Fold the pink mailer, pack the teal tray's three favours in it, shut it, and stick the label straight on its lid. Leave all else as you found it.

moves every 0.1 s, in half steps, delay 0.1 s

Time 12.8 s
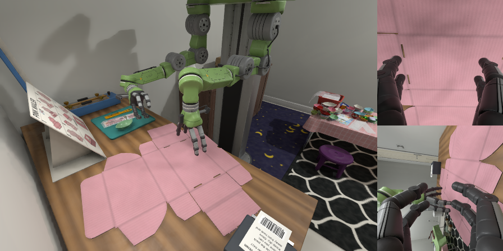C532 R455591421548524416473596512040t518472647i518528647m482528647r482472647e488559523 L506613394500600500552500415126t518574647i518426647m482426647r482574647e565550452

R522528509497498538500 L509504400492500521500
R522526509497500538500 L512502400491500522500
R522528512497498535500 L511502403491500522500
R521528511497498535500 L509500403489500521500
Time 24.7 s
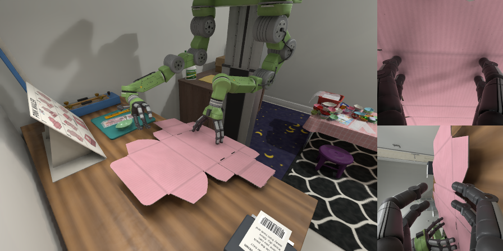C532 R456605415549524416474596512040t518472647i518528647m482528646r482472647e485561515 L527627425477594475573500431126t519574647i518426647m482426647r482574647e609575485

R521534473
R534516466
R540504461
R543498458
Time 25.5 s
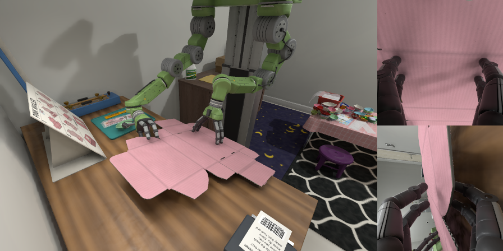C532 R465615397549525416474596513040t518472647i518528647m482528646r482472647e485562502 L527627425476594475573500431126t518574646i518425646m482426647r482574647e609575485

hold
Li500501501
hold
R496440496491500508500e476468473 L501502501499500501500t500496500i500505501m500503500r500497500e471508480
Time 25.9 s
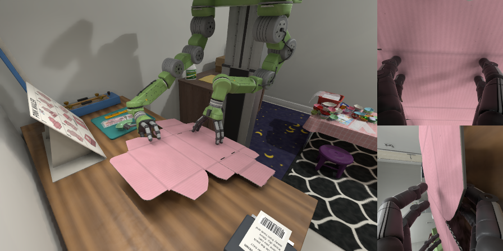C532 R467615396549525416475596514040t518472647i518528647m482528646r482472647e486562501 L527627425476594475573500431126t518574646i518425646m482426647r482574647e609575485

L500484494496490504500t500491500i500510500m500509500r500492500
R499454499 L499464484490478507500t500488500i500512500m500512500r500488500
L498468474484478509500t500489500i500511500m500511500r500489500
L494478467478486515500t500492500i500511500m500511500r500489500
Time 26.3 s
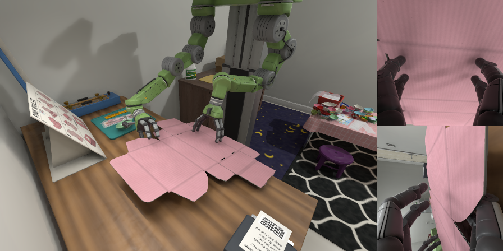C532 R466612395548524416473596512040t518472647i518528647m482528647r482472647e486560501 L526622422476592468579500439111t518564647i518436647m482437647r482564647e610575485

L495486462474490519500t500494500i500509500m500509500r500491500
L496490460471492519500t500495500i500505500m500505500r500495500
Rm500499500 L496494463472492517500t500495500i500504500m500504500r500496500
L494504467478494515500t500494500i500504500m500504500r500496500
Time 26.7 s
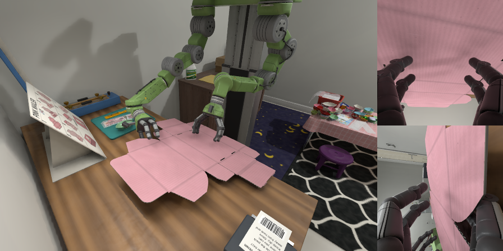C532 R466612395548524416473596512040t518472647i518528647m482528647r482472647e486560501 L524619414469582453583500444094t518556647i518446647m482446647r482554647e612577487

L494520478487496509500t500499500m500504500r500496500
L495530488493498504500t500498500i500503500
R501466501 L497522497t500502500i500501500m500501500r500499500
Lt500494500i500511500m500511500r500489500
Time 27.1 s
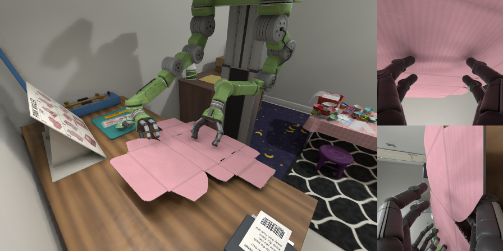C532 R466612395548524416473596512040t518472647i518528647m482529647r482472647e486560501 L522621408464574444585501447087t518552647i518449647m482450647r482551647e613580488

Rm500496500 Lt500485500i500523499m500523498r500477498
Lt500479499i500530497m500528497r500471497
Rm500495499 Lt500504500i500496501m500491500r500509500
L507512502i500485501
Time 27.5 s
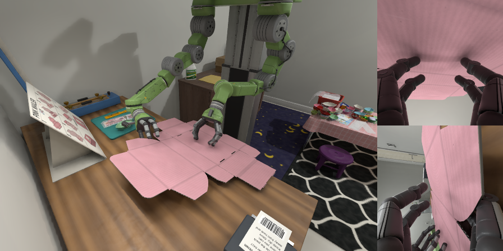C532 R466612394548524416473596512040t518472647i518528647m482530648r482472647e485560501 L522622408463574443585501447052t518536646i518468645m482472645r482528645e613580488

Rm500495499 Li500476501
Rm500495499 Li500477500
Rm500494499 Li500478500
L503518506i500481499
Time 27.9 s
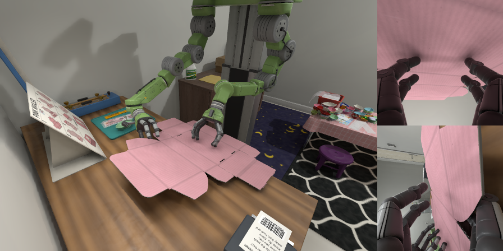C532 R466611394548524416473595512040t518472647i518528647m482530647r482472647e485560501 L522621407464574443585501447077t518550647i518456646m482451647r482549647e613580488

Rm500494498 L503524506i500484499
L504528504
Rm500493498 L504530504i500490500
Rm500492498 L504532504i500492500
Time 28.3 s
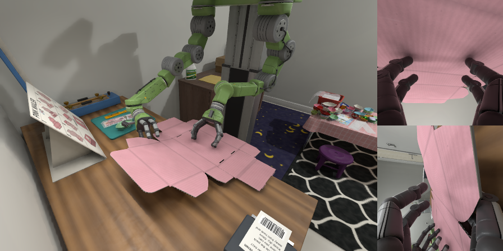C532 R466611394548524416472595512040t518472647i518528647m482530647r482472647e485560501 L522622407463574443585502447088t518550647i518445646m482451647r482550647e613580488

L504534504i500494500
Rm500491498 L504534504t501500500i500495500
R504480504m500490498 Li500496500
Li500496500
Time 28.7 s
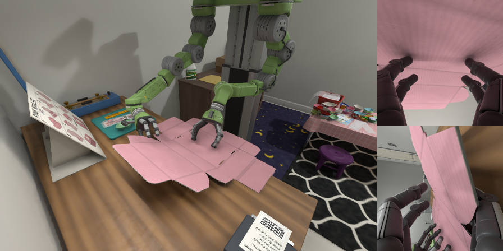C532 R466610394548524416472595511040t518472647i518528647m482530647r482472647e485560501 L522623407464573443585501448088t517550646i518445646m482451647r482550647e612580487

Rm500490498 Li500497500
R505486506m500490498 Lt502499501i500498501
R511496515490500504500m500490498e489516491 L507532505i500499501
R520512528478500509500m500490498e502546509 L507536505i500500501
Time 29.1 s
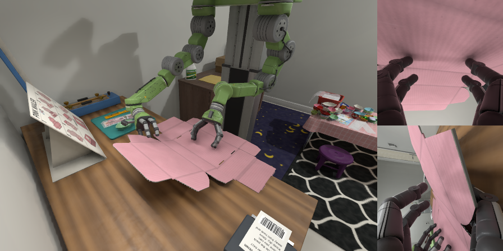C532 R466610394548524416472595511040t518472647i518528647m482529647r482472647e485560501 L522623407464573443585501448088t517550646i518446646m482451647r482550647e612580487

R523512534471500513500 L507538505t503499500i500501501
R523504531470498514500
R521494529470494517500 Li500502502
R523492528471490519500m500494498 Lt503498501i500503502
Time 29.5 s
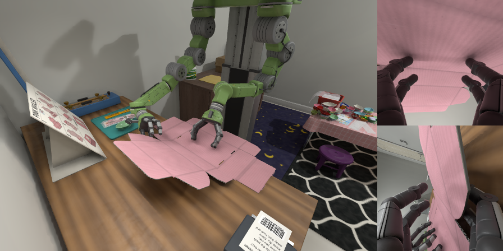C532 R468611398547512412463593493040t518472647i518528647m482526646r482472647e490570507 L522623407463573442585501447089t518551646i518446646m482451647r482550647e612582487

R524484527472488520500
R524480527475486523500 Lt503497501i500504502
R527480527478486526500m500493498 Li500505502
R527480527480486526500m500493498
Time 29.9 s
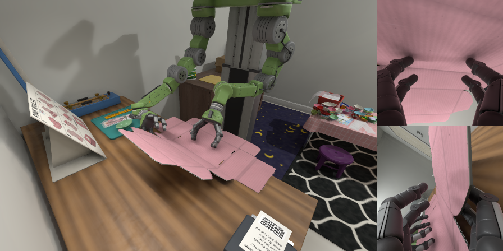C532 R471607402552502415450582471040t518472647i518528647m482527647r482472647e491574509 L521623407463573443585501447088t518551646i518447646m482451647r482550647e612582487

R528482528482486527500 Lt502496501i500506502
R528484528483488529500 L508540503
R530486527483490532500 Lt502495501i500507501
R530488527484490533500m500493498
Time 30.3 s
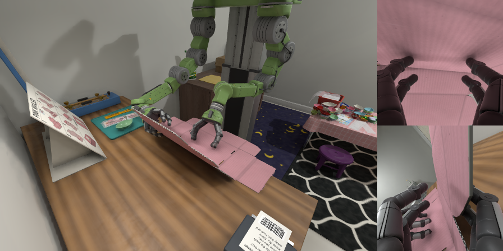C532 R476603407559503419437564456040t518472647i518528647m482528647r482472647e494576512 L521623407463573443585501447088t518552647i518447647m482451647r482550647e612582487

R530490527486490532500 Li500508501
R530492527484492530500 Lt503494501
R530494527483494532500 Li500509502
R531496528484494533500 Lt503493501i500510502
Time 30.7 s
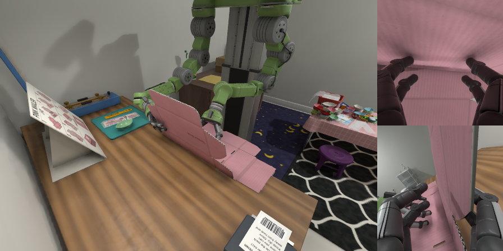C532 R482600412562509422427542446040t518472647i518528647m482527646r482472647e499580517 L521623407463573443585501447088t518552647i518447646m482451647r482550647e612582487

R531498528484494533500
R530502527484494533500m500494499 Li500511501
R528504528483496532500 Lt502492500
R530506530480498529500 Li500512501
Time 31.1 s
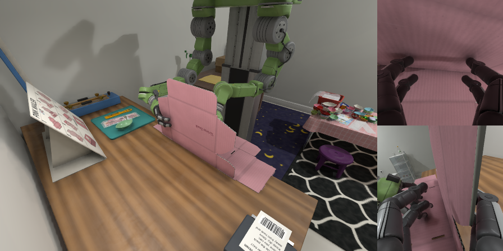C532 R488599418562516423422515440040t518472647i518528647m482527646r482472647e505583524 L521623407463573443585501447088t518551647i518447646m482451647r482550647e612582487

R531510528477498529500 Li500513501
R531512528476500527500 Lt502491501
R528516528475500526500m500495499 Li500514502
R528522528475500526500 Lt503490501
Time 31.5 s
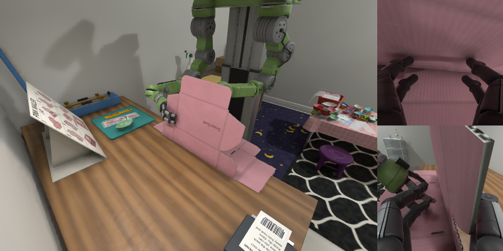C532 R494600423559517421421488439040t518472647i518528647m482527647r482472647e513587531 L521623407463573443585501447088t518552646i518447646m482451647r482550647e612582487

R527526527475500526500 Li500515502
R524528524475500526500
R518522516482500519500 Lt502489500i500516501
Rm500496499
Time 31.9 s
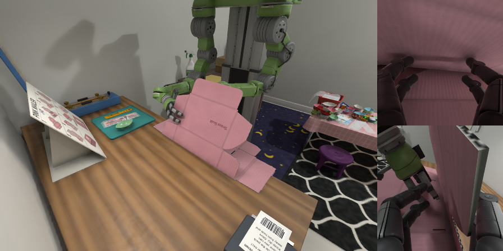C532 R499604429555514418426461444040t518472647i518528647m482527647r482472647e520591539 L521623407463573443585501447088t518552647i518447647m482451647r482550647e612582487

Li500517501
Rm500497499 Lt502488500i500518501
R501504501500500500500
R507512507493500507500m500498499 Li500519501
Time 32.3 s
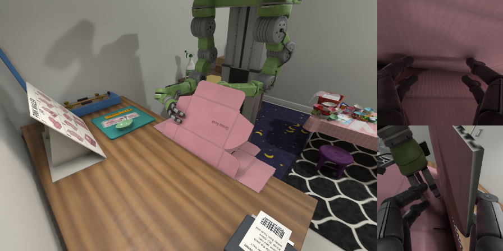C532 R500606430555513417428457445040t518472647i518528647m482526646r482472647e521591540 L521623407463573443585501447088t518552647i518447646m482451647r482550647e612582487

R516522515484500518500 Lt502487500
R510514508491500508500
R492494491510500488500m500497499 Li500520500
R480482478524500476500 Lt503486500i500521500
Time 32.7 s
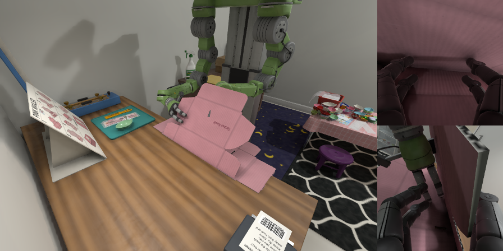C532 R502608432554511417431449449040t518472647i518528647m482527646r482472647e523592542 L521623407463573443585501447088t518552646i518447646m482451647r482550647e612582487

R476478473528498474500
R477480475528500474500 Li500521500
R476480473527502473500m500498500 Lt502486500
R476490473528502474500m500499500 Lt502485500
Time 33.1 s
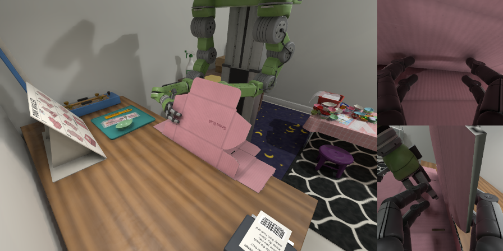C532 R497603427557515419424472441040t518472647i518528647m482527646r482472647e517589535 L521623407464573442585500447086t519551646i518449646m482451647r482550647e612582487

R473498473529504476500 Li500521500
R473510473532506479500m500499500
R473518470533508480500 Lt502485500
R477526475533506483500 Lt502484500
